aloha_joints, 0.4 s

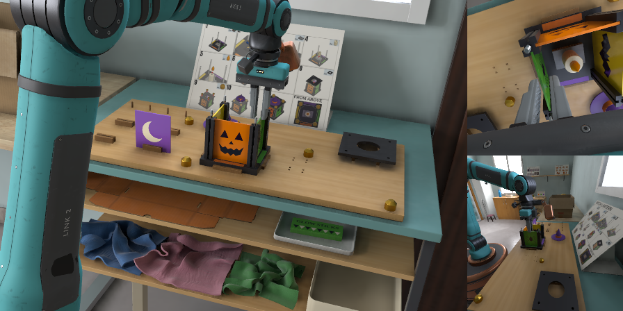R joints 13 8 97 0 75 -14, 716 -149 145, 0 0 -100, -3 100 0, 14. Camera -422 -457 607, 86 27 -44, 33 -94 7
[0.222, 0.135, 1.686, -0.004, 1.314, -0.249, 0.13]

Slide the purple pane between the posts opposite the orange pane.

[0.110, 0.072, 1.676, 0.005, 1.382, 0.357, 0.13]
